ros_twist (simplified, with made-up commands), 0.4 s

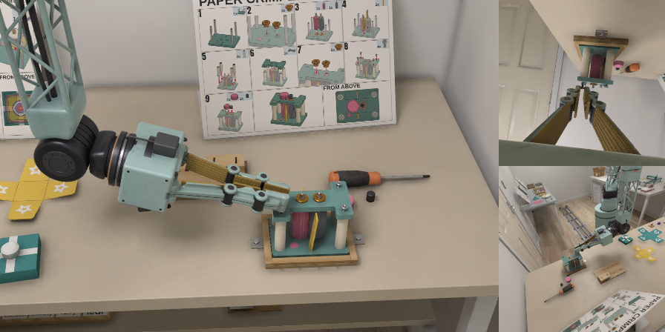R 497 -585 136, -13 -96 -24, 99 -13 0, 9. Base. Camera -322 -510 869, 77 -3 -63, -5 -100 0

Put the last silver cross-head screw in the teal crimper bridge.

twist: {linear: {x: 0.001, y: 0.001, z: -0.017}, angular: {x: 0.00, y: 0.00, z: 0.00}}
gripper: {position: 0.000}
cmd_vel: {linear: {x: 0.000, y: 0.000}, angular: {z: 0.000}}
